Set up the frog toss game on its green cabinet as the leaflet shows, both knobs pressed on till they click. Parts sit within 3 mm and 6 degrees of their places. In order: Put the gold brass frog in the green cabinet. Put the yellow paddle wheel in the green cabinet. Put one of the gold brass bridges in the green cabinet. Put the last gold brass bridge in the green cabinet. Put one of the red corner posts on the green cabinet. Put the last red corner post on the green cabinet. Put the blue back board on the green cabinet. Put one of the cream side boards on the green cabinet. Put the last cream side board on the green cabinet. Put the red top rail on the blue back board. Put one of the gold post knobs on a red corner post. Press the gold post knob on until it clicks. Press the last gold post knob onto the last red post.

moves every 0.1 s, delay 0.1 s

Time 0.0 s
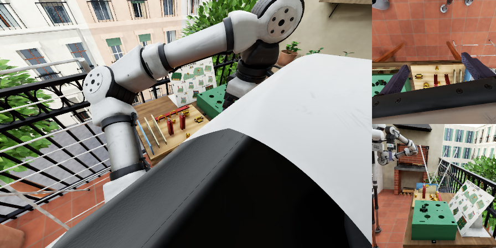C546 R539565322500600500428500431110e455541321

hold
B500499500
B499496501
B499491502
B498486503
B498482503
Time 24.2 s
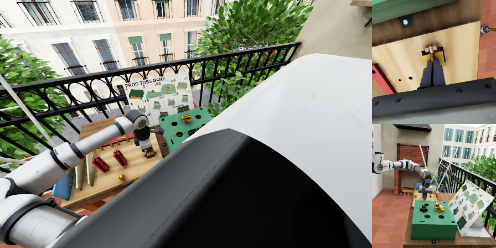C546 R453640340499600500539500408001e402573266

R517451506
R527454510
R538463513
R545472516
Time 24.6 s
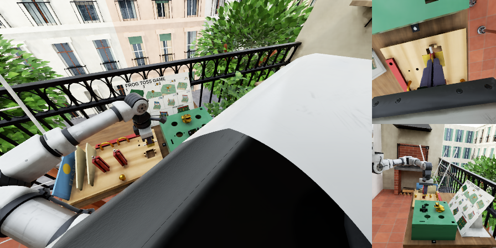C546 R461621343499600500539500408001e405563274

R551483518
R553489519
R555493519e528497549
R555493519500500499500e531497547
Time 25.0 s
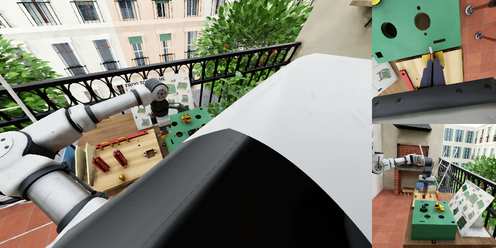C546 R481615350499600500539500408001e415559293

R555494519
R553495519
R549500517
R541507514
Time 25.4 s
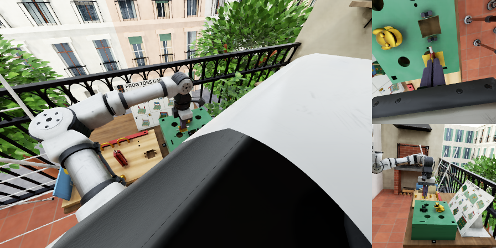C546 R503613358499600499539500408001e429558310

R527515509
R513520505
R504515502
hold
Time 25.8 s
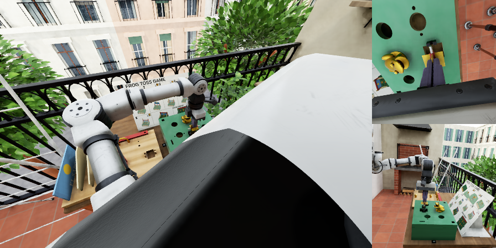C546 R513619361499600500539500408001e435561315

hold
hold
hold
R500504499
R501509499501501500500
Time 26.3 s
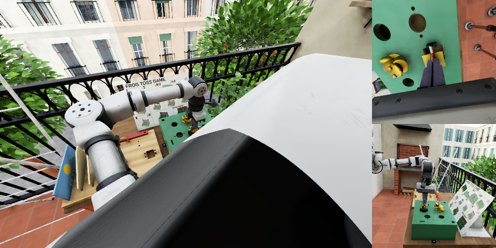C546 R513620361500600500539500408001e434561315

R501511499
R500510500
R499508500498500499500
R499507501497500498500
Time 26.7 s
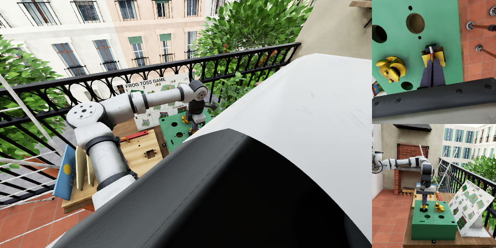C546 R513624361500600500538500407001e434563315

R499507502496500498500
R499507503496500499500
hold
hold
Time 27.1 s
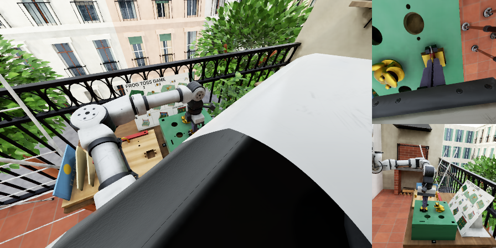C546 R513627362502600495538494408001e435566316

hold
R499501502500500500525
hold
R499501502501500500500
hold
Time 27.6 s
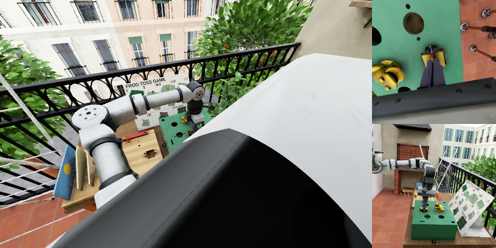C546 R513627362502600494538493408001e435566316

hold
hold
hold
hold
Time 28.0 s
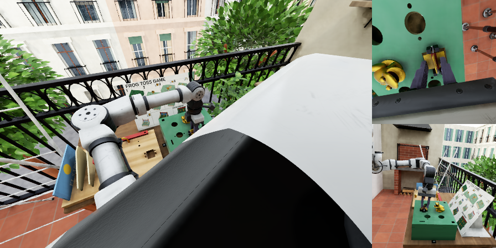C546 R513627362502600495538494408026e434566316

hold
hold
R499488500
R495477501
R484474501
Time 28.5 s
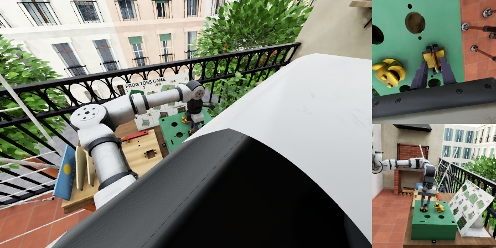C546 R512623362502600495538495408026e434564315

R470480500
R456490499
R447500498501500501500
R442506497
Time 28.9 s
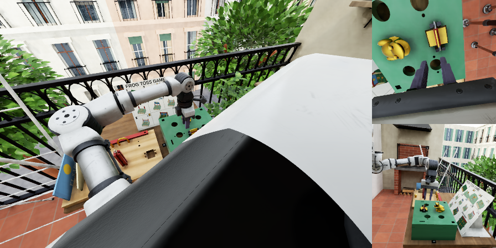C546 R496618362502600495538495408026e425562306

R441507497501500501500
R441507497
R442507497501500501500
R442507498e479510468
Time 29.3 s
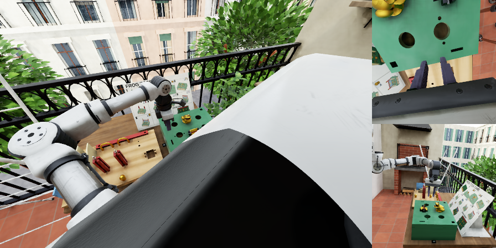C546 R472621360501600497538496408026e414564292

R442507498501500501500e481509468
R441508497
R441507497501500501500
R442507497
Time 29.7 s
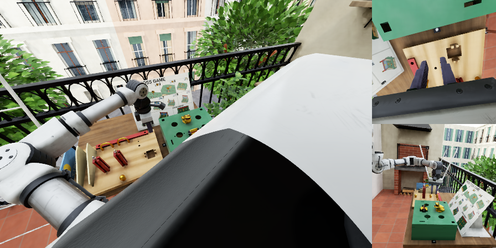C546 R449624359501600498538498408026e407567280

R442507498501500501500
R441507497
R442507497501500501500
R445508497
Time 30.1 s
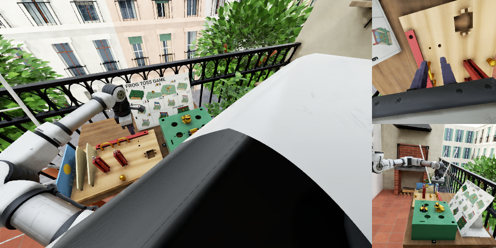C546 R425626358500600499538499407026e403569270

R451510498
R466515499
R482518499501500501500
R494514499
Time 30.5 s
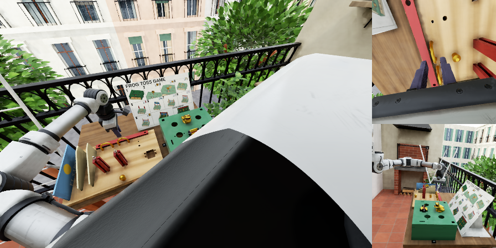C546 R411632357500600499538500407026e402572267

R498505500
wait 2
R500500500
R500504500
R500511500
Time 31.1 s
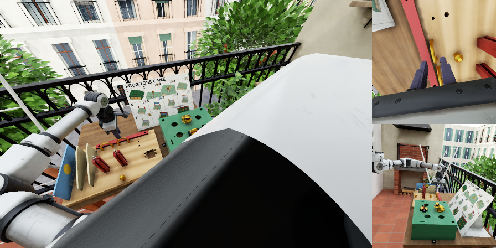C546 R410633357499600500538500407026e402573267

R501519501
R501524501499499501500
R501523501
R500519500500500500500
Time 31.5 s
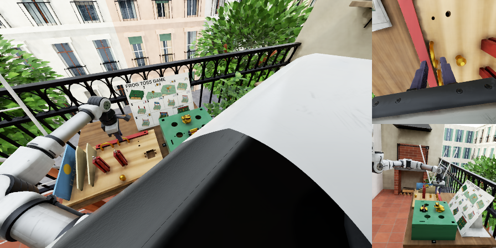C546 R410641358498600499539500408026e402576268

R500512500
R500506500
hold
hold
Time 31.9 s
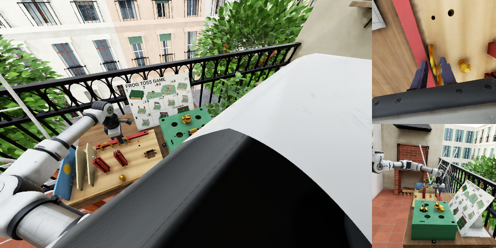C546 R410645358499600500538500408026e402578268

R500500500500500500474
hold
hold
hold
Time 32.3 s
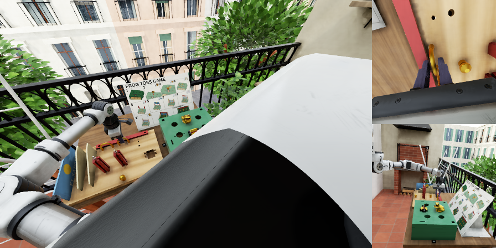C546 R410645358499600500538500408008e402578268

hold
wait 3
R500489500
R501476500
R508461501
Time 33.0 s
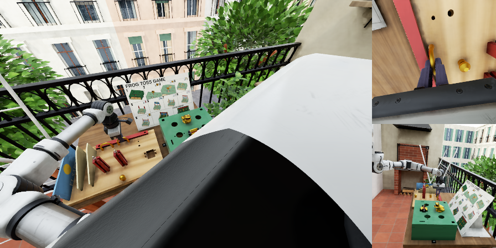C546 R410641358499600500538500408008e402576268

R517456502
R532459504e503482507
R545468505
R553476507
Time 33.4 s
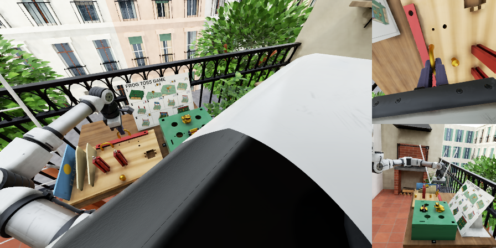C546 R422625359498600500538500408008e403568270

R555480508
R556482507
R557482507
R557483507
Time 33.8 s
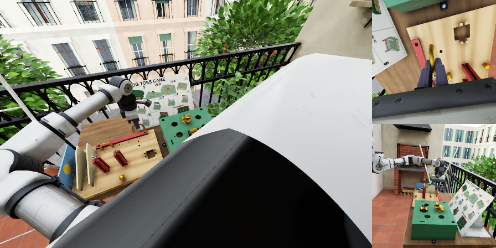C546 R444618362498600500538500408008e407563280

R557483508
R557482508
R557482507
R557482507
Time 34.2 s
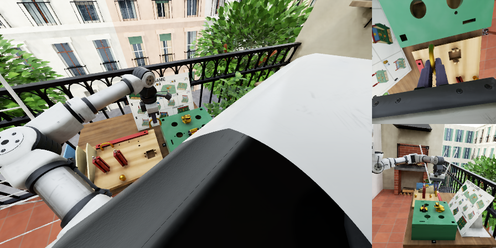C546 R467610365498600500538500408008e415558292

R557483507
R556482507
R556483507
R556482508
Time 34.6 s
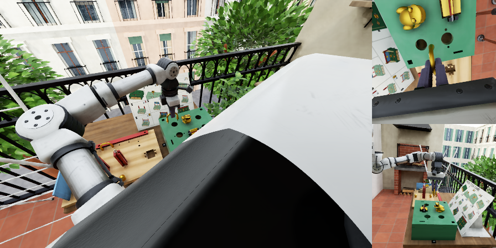C546 R490603368498600500538500408008e426553305

R557483507
R557485507
R557490507
R554503507
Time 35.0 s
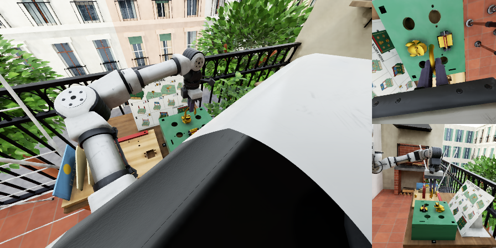C546 R513598371498600500538500408008e442549317

R548518506500500500500
R534536505
R521547503
R509544501500500499500e502526508
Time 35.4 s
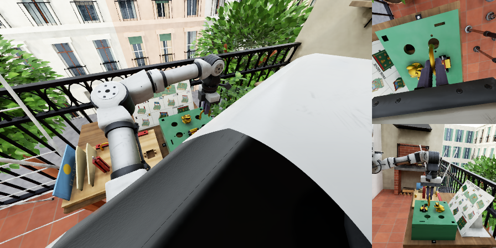C546 R528610373498600499538500408008e452554325

R503533500
R500517499
R500506499
R500501500
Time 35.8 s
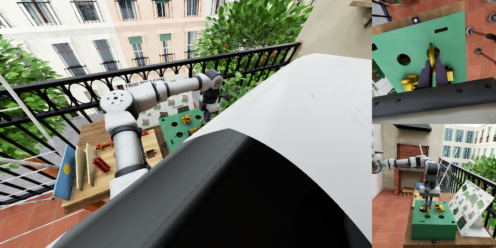C546 R529619373499600500538500408008e452560326

hold
hold
R499504501501500500500
R499508501
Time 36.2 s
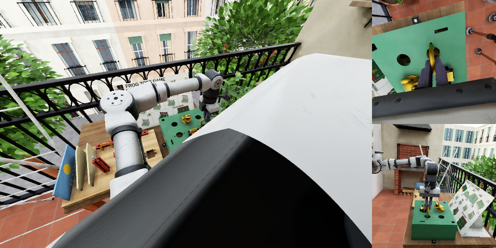C546 R529619373499600500538500408008e452560326

R499511501
R500510500
R500511500
R500512500
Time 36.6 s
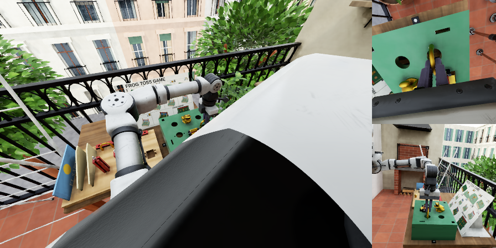C546 R529624373499600500538501408008e452562326

R500508500
R500504499500500501500
hold
hold
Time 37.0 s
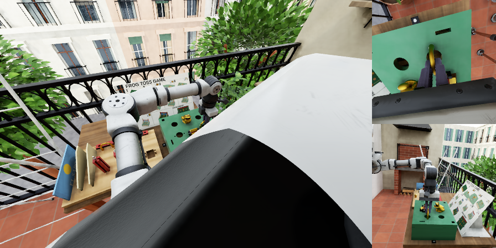C546 R529625374499600501538501408008e452563326

R500504500500500500518
hold
hold
hold
hold
